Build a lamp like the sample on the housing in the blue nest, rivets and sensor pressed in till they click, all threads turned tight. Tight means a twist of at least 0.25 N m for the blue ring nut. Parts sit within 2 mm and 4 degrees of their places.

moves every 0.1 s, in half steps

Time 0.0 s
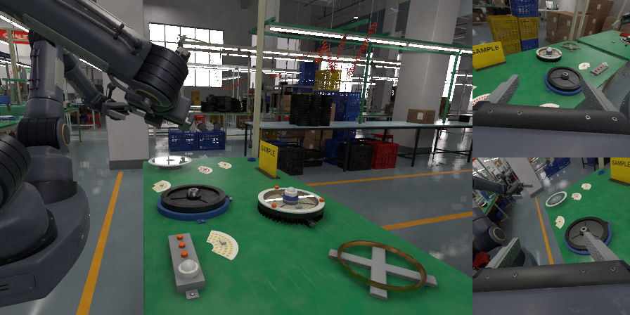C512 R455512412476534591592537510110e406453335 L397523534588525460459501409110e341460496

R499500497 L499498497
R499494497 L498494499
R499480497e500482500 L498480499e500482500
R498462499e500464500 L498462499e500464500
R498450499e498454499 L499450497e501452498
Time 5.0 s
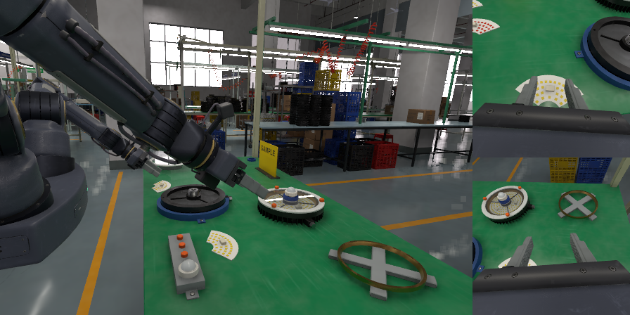C512 R509545384570559540549500413064e435465306 L422581525578561510512500401045e312501526

hold
L499498497
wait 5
R497498497 L498496499
hold
hold
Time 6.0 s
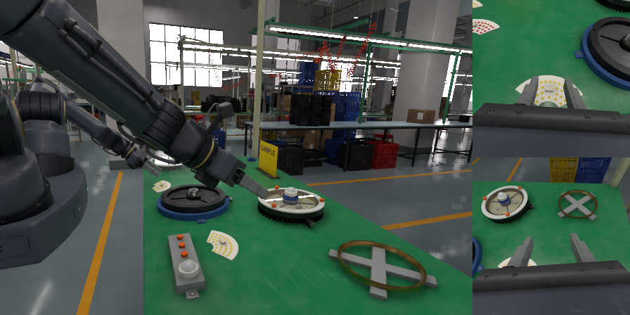C512 R509545384570559540549500413064e434465306 L422580525578562510512500401044e312500526

hold
L504510500500500500495
L511524500500500500489
L515538501
L515544501
L511540500500502500500
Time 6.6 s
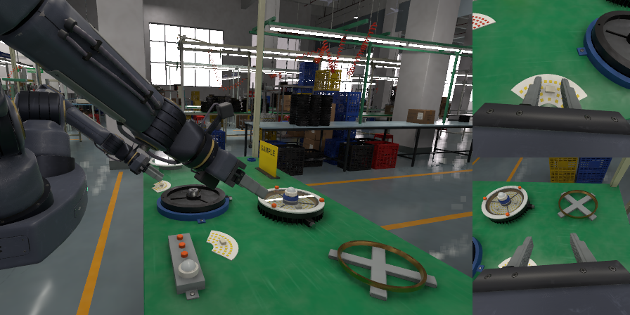C512 R509545384570559540549500413064e434465306 L425587525578562510512500401033e314509528

L504532500
L500516500
hold
hold
L498498499500500500483
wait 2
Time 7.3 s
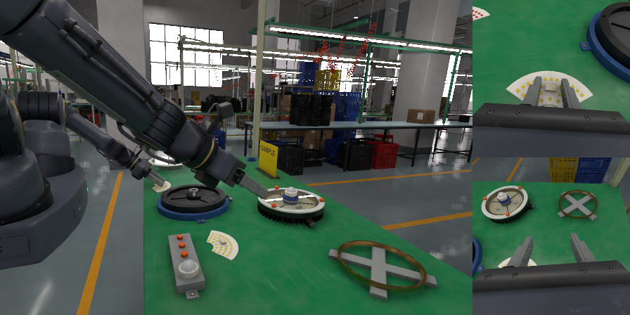C512 R509545384570559540549500413064e434465306 L426592525578562509511500401033e315513529

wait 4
L498500499500500500495
hold
hold
L498478499
L501456498
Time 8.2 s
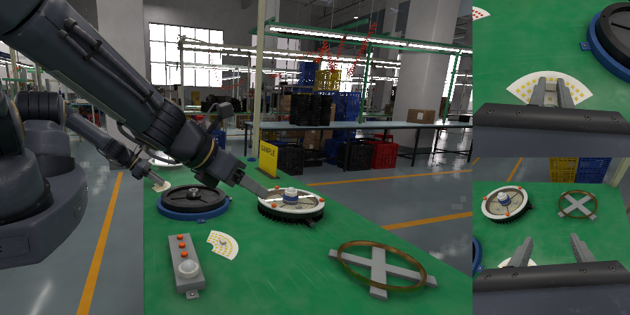C512 R509545384570559540549500413064e434465306 L426592525578562509511500401019e315512529

L508428490500498500500
L521414480
L543424461501496498500
L565450443501494498500
L578472431500490500500
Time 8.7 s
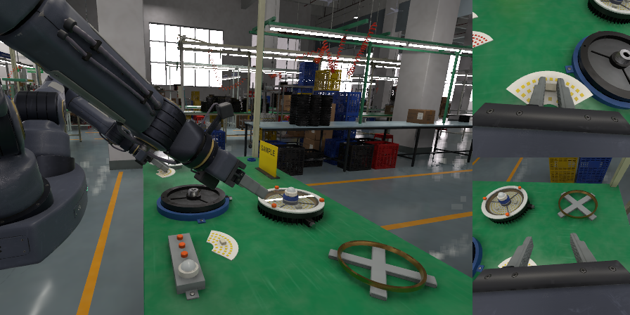C512 R508545384571559540549500413064e434465306 L432574520578562511514500401019e323499531

L581482428500490500500
L583486425500492500500
R498498499 L582486427500492500500
L582486427500490500500
L579486428501490498500
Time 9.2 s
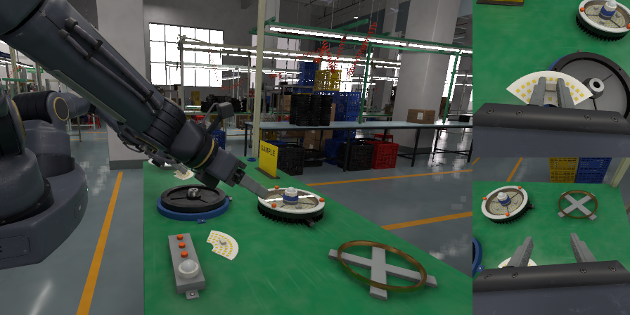C512 R509545384570559540549500413064e434465306 L456570500577562518523500403019e356509539

L581486428501490498500
L581488428500492500500
L576502435500492500500
L568518445500494500500
L545534468500496500500
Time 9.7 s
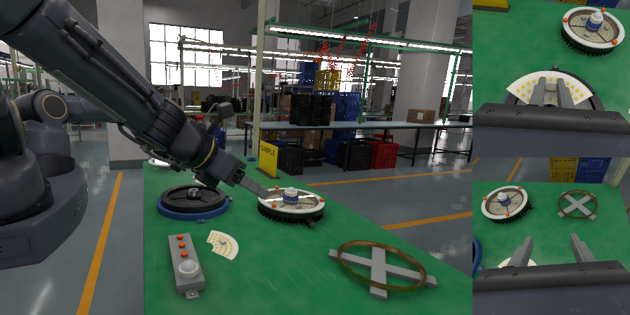C512 R509545384570559540549500413064e434465306 L476570483575562523530500405019e389517533

L521538489
L504526501
hold
hold
hold
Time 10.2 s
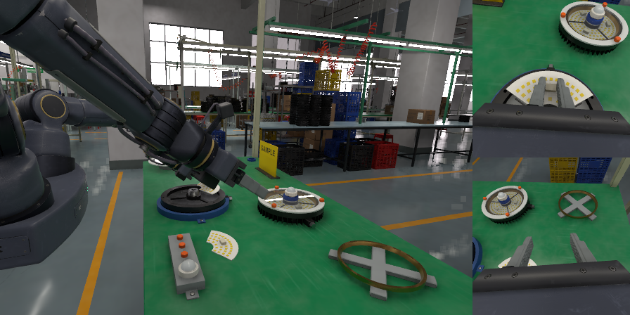C512 R509545384570559540549500413064e434465306 L479576482575562524530500405019e392522531

L497508501498500506500
L497516501495500513500
L498518499496500516500
L498516499496500511500
L498514499498500506500
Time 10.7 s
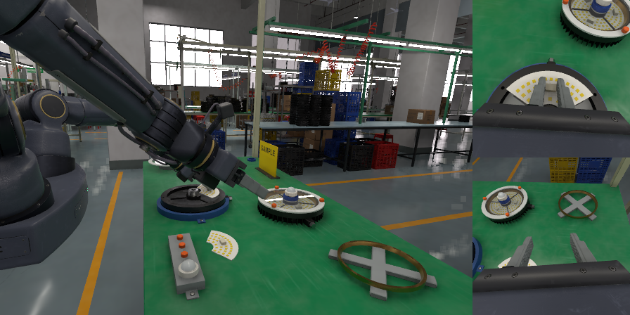C512 R509545384570559540549500413064e434465306 L479580482569569522531500405019e394520530

L497514501
L500512500
L502512501
L502510501501500498500
L500508500502500494500
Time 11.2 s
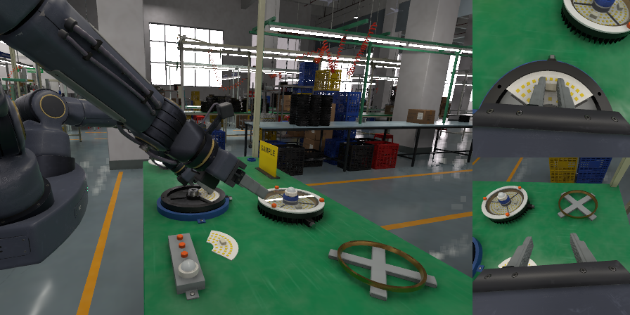C512 R509545384570559540549500413064e434465306 L479583482569569522531500405019e394522530

L497508501504500491500
L497508501505500487500
L498506499502500488500
L496502499502500490500
hold
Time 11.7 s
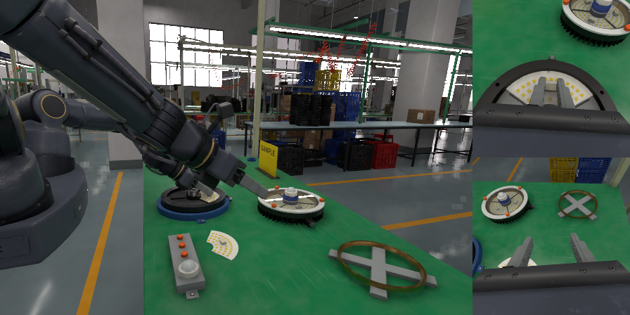C512 R509545384570559540549500413064e434465306 L479585482575561524530500405019e392528530

hold
hold
L498500499500500500513
hold
hold
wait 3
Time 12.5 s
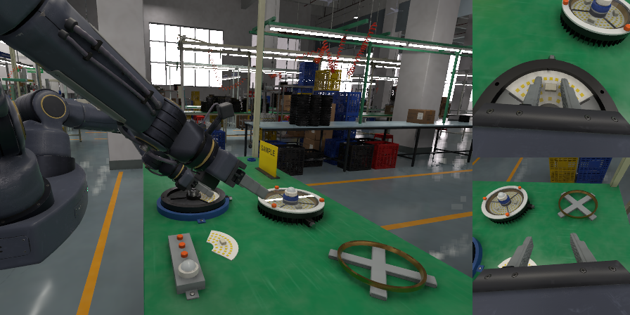C512 R509545384570559540549500413064e434465306 L479585482575561524531500405032e392528530

R501504503500506500497 L497488501
R509514510500518500500 L494470500
R518528520500534500500 L490444503
R523538528502548501497 L484422507e483448515
R526546532501558503493 L475412525500502500503
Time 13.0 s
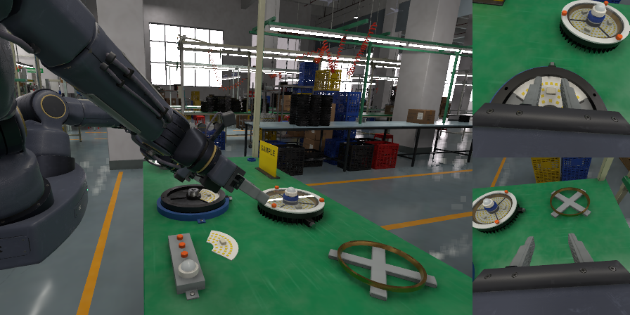C512 R512550387577559524529501404058e447473310 L477575482575561524530500405032e390521531

R528550534499564502500 L466416545501504498500
R527554536499566502496 L458426565501504498506
R523552535499566502500 L455440573501504498500
R524552533499566502497 L452446580501504498503
R522548532499562502500 L452450580501504498500e381438508
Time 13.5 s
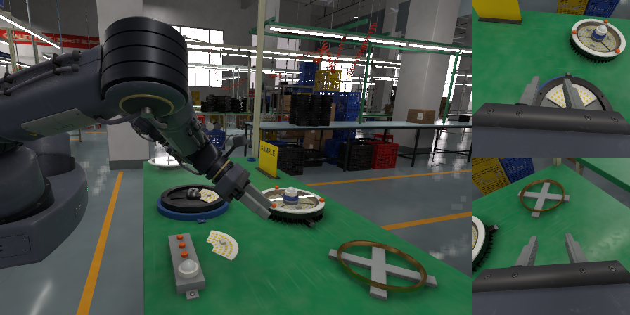C512 R520564396577561479473501404047e472494338 L467557498577560522527500404041e367502538

R517540528499554502500 L453452576501504498503e386438497
R511532521499542502500 L454452575501504496500e395432483
R506520513500526500500 L462458565501504496500e414436478
L471468549e440450477
R501500498500502500497 L483480528e467470485
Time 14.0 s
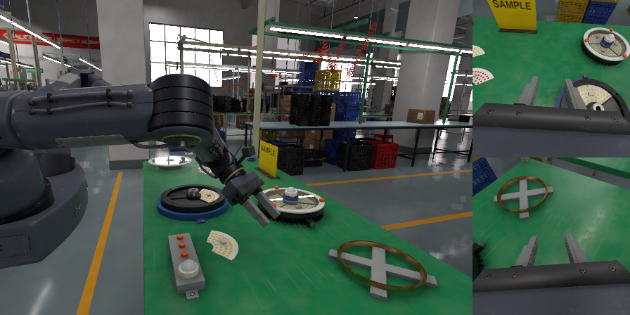C512 R522571402565561456444500417047e477505356 L457546516579559520524500403044e343486534

R499498497500500500497 L492490510
hold
hold
R499500497500500500497
hold
hold
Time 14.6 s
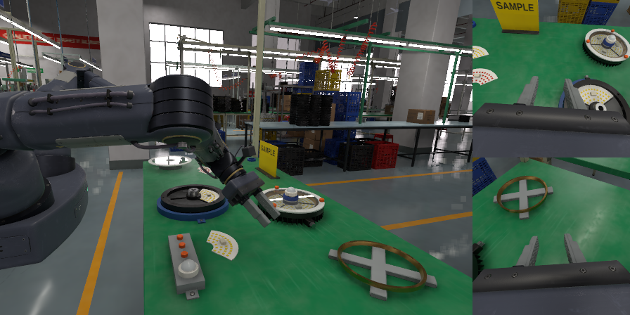C512 R522571402565561456444500417044e477505356 L456545518579559520524500403044e341484533

hold
hold
B500505496
B501514489
B502524480
B503534472
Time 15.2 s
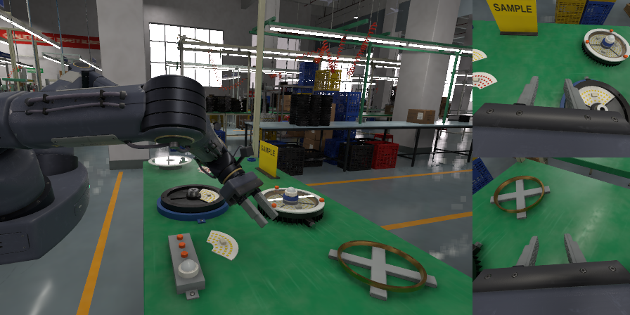C512 R521572401564561454442500419044e474505357 L458545519579559518521500402044e344484538

B504543465
B505551458
B505557453
R500498500 B506563448
B507567445
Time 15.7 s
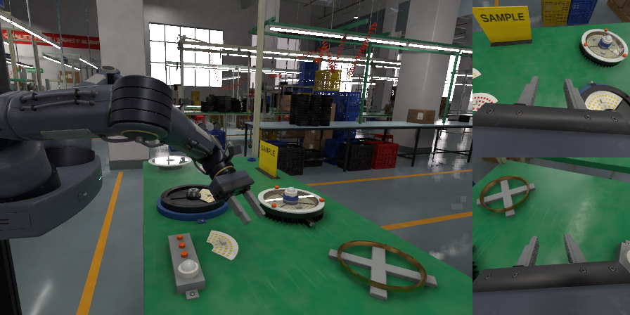C512 R511571403555561443428500430044e459505366 L470545530581559503504500400044e358484565

B508569443
B508571441
L499498497500502500500 B508572440
B507571441
B507567444
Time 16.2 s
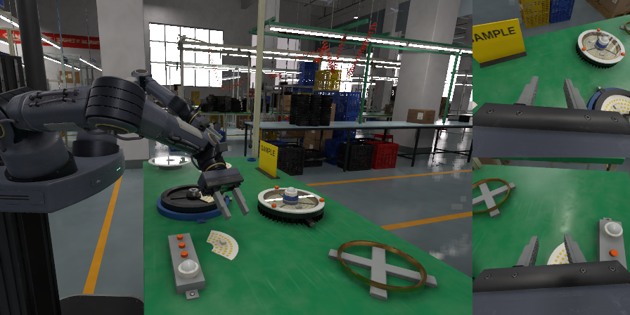C512 R500571408542561433415500447044e441505382 L486545541580559486482500402044e384484598

B507563448
B506556454
B504548460
B503541466
R496498499 B503532473
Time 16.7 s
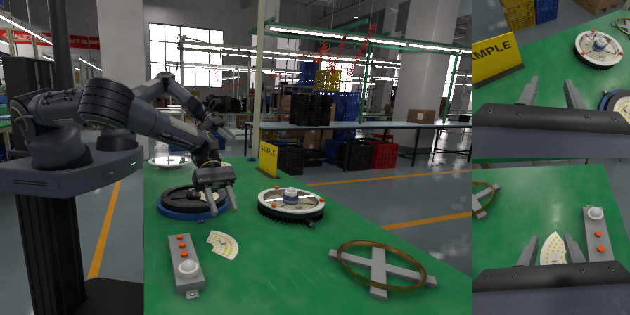C512 R493571412532561428408500460044e430505397 L499545545577559474468500405044e409484618

B502523482
B501512490
hold
hold
hold
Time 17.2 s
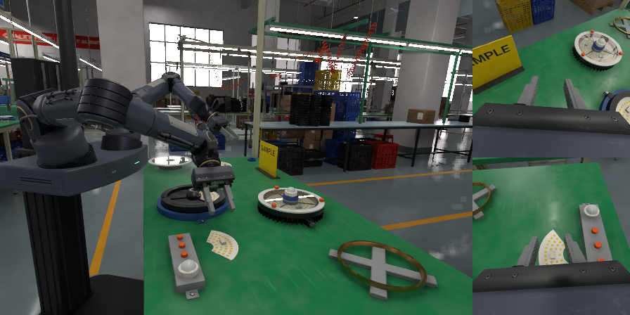C512 R492571413530561427407500462044e428505400 L501545546576559472465500406044e415484622

hold
hold
hold
hold
R499516504
R500534511
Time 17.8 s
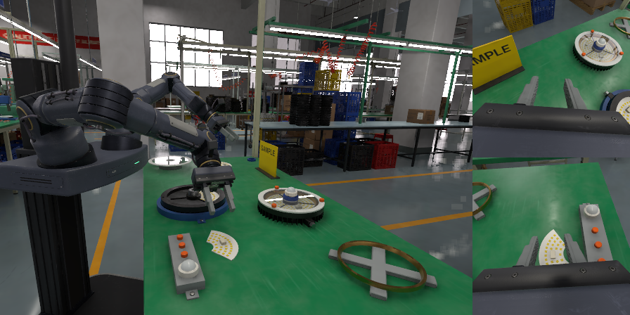C512 R492572413530561427407500462044e429505401 L501545546576559472465500406044e414484623

R501544513500498500500
R502538511
R498524506
R497508503
hold
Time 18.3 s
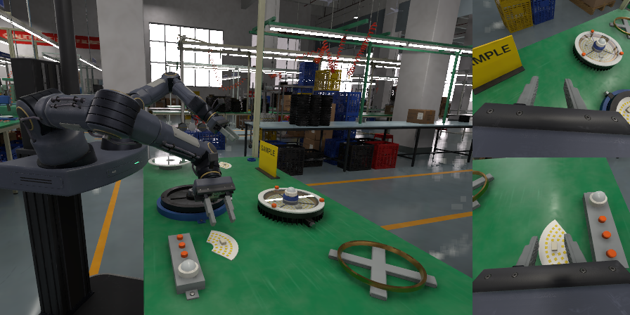C512 R492580416530561427408500462044e431510403 L501545546576559472465500406044e414484623

R498498499
hold
hold
R499498497
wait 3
R498520489501500498486
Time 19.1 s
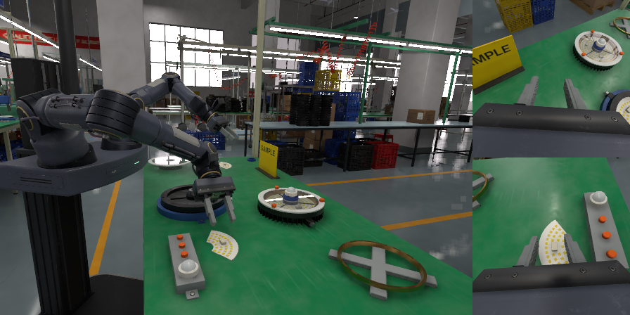C512 R493580415530561427408500462044e431510403 L501545546576559472465500406044e414484623

R499542480501500498482
R499556480
R501550487
R500532494
hold
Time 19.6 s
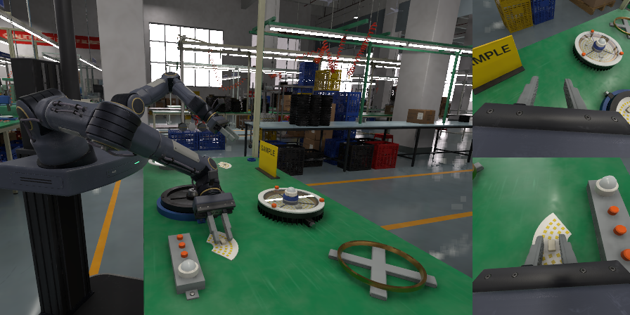C512 R493592412530561427408500462026e431517403 L502545546576559472465500406044e414484623

hold
R497498501502502501484
hold
R498498499500500500500
hold
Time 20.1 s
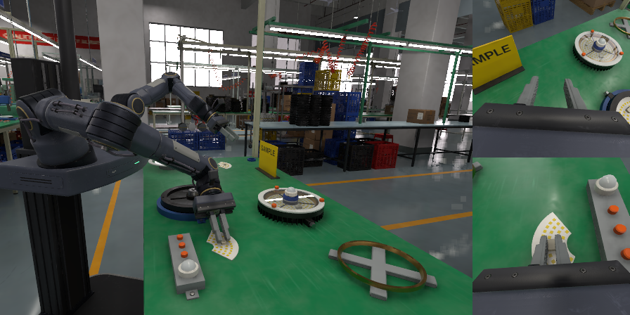C512 R493592412530562427407500462012e431517403 L501545546576559472465500406044e414484623

R498498499500500500497
hold
R498498499500500500497
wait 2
R498476499
R497452501500498500500
R493424512500488500500
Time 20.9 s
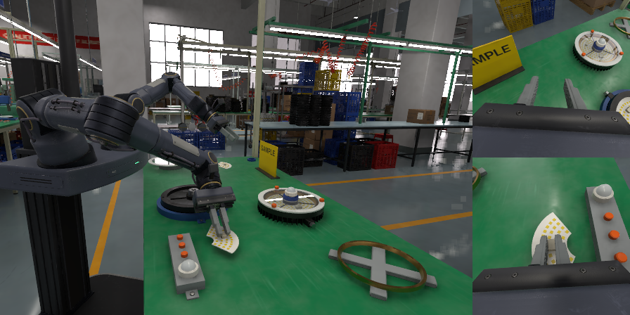C512 R493587412530562427408500462012e430514402 L502545546576559472465500406044e414484623

R484414530500476500500
R474426552501456498500e472442472
R466458571500442500500
R461480579500434500500
R459488585500432500500
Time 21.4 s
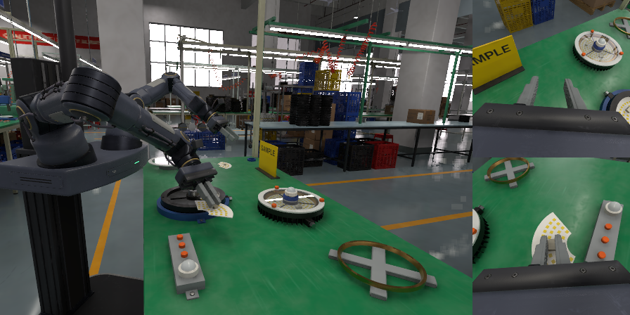C512 R487573426556562445430500429012e424500396 L501545546576559472465500406044e414484623

R458490587500430500500
R458492587500432500500
R456492586500432500500
R455492590500430500500
R454492587500432500500
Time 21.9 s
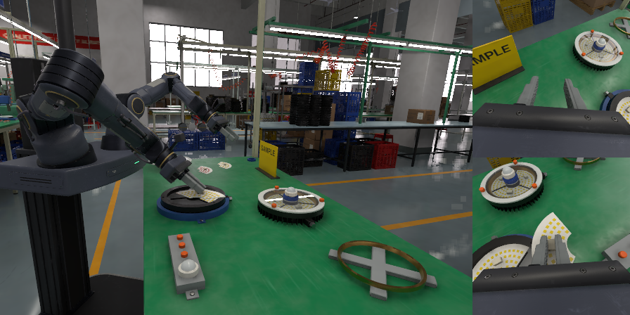C512 R475570451578562492490500401012e417493391 L501545546576559472465500406044e415484623

R450490590500430500500
R448490589500430500500
R447490589500430500500
R447492587500432500500
R445494586502432501500
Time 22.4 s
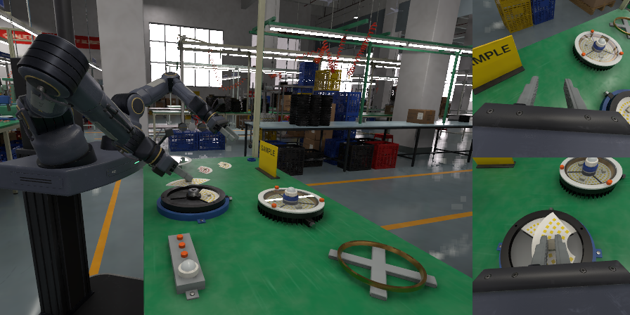C512 R462568471571562534544499410012e411488388 L501545546576559472465500406044e415484623

R449504581502438501500
R457518573501444498500
R475534553501462498500
R493542525500484500500
R501528509
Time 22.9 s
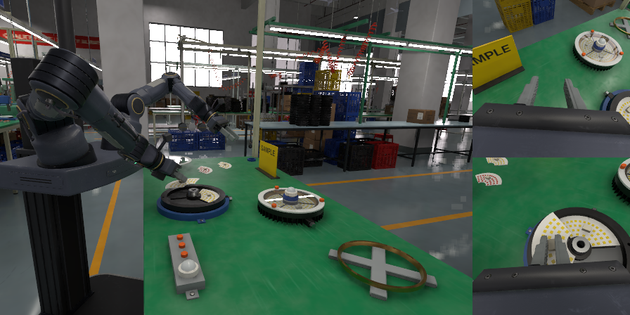C512 R454574487552561559575499434012e415493389 L502545546576559472465500406044e415484623

hold
R498500499
hold
R499500497
R504506500496502494500
R506512500491502490500
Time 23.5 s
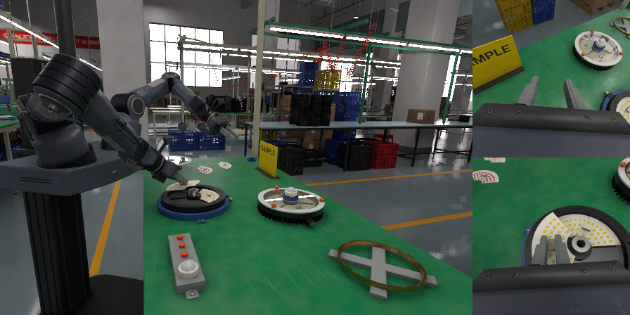C512 R455577487554561557575496433012e416496389 L501545546576559472465500406044e415484623

R504514501489502489500
R500514500493500491500
R498516499496500494500
R498516499
R496512500
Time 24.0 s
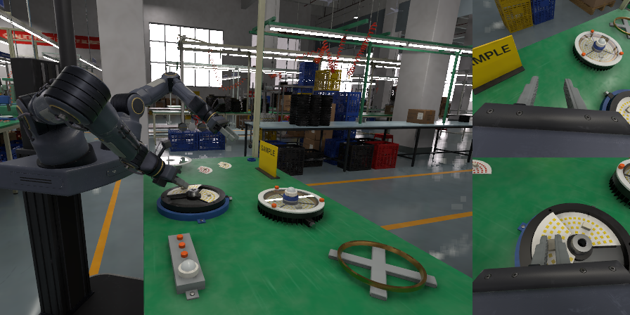C512 R455581487558561554574489434012e419501391 L501545546576559472465500406044e415484623

R495512502
R496510500501500503500
R498510499505500504500
R499508497508500507500
R498508499509500510500
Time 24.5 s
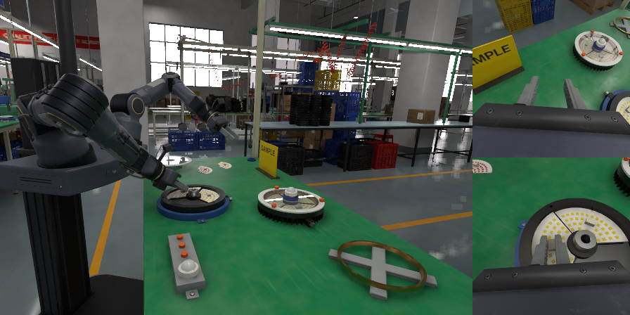C512 R455584488556561556574494433012e419505390 L501545546576559472465500406044e415484623

R499506497507500509500
R501506498506500507500
hold
R498500499502500501500
R498500499
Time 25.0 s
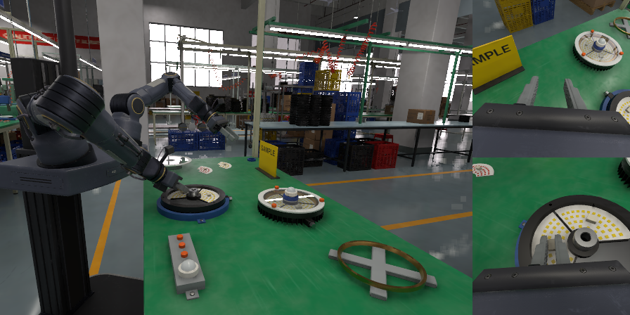C512 R455585487553561559574500433012e417505388 L501545546576559472465500406044e415484623

hold
R498500499500500500513
hold
hold
hold
R498496499 L497500503
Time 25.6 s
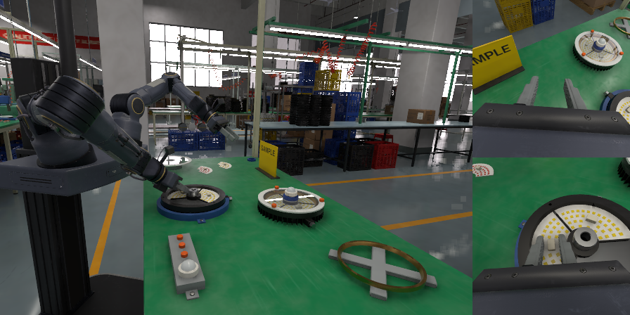C512 R455585487553561559574500433025e417506388 L501545546576559472465500406044e415484623

R496476499 L492506521500494500500
R494450493500502500500 L487514544500488500500
R496422477500506500500 L478524573500482500500
R501410458500512500504 L475532593499478502500
R510420429501522498500 L472538605499476502500
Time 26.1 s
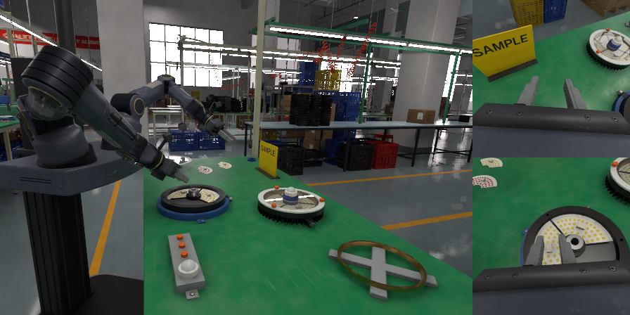C512 R455573484554562557572500431025e411490387 L499549557578559479474500403044e405487627

R518438404501530498507 L470540611501474503500
R522456386501536498500e407442475 L468540612502472501500
R524462383501538498503 L470540613502472501500
R526466383501538498500 L469540614499472502500e428538513
R527466380501540498503 L468540616499472502500e430536509
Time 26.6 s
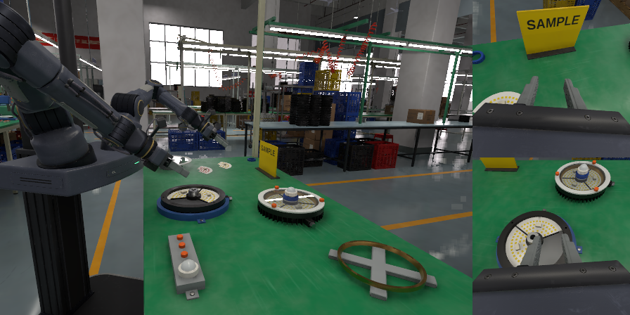C512 R461559456570561538547500412035e388474382 L491561588580560499500500400044e386495632

R524468381501540498500 L469540614500472500500
R522468382501538498503 L468542610502472501500
R522468382499538497500 L474550601501474503500
R522466382499538497503 L479558588499478502500
R520468386501538498500 L492558555500488500500
